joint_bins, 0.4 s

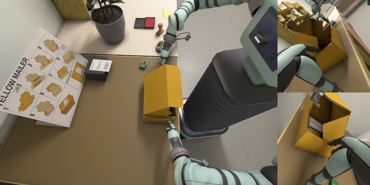R joints 32 52 -34 122 79 -72 26, 420 -130 78, 6 10 -99, 61 79 11, 64, tips 12 -7 104, 15 103 97, 6 37 63. L joints 28 44 -10 88 128 -98 -37, 465 238 67, 5 -30 -95, -11 94 -31, 69, tips 13 11 103, 20 -104 97, 5 -37 62. Torso joints 318. Base. Camera 568 319 680, 1 -44 -90, -99 12 -7

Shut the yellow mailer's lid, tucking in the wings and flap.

205 121 99 78 184 64 172 176 128 128 128 126 114 135 128 128 128 93 140 155 183 141 149 147 195 128 128 128 123 141 136 128 128 128 128 128 128 128
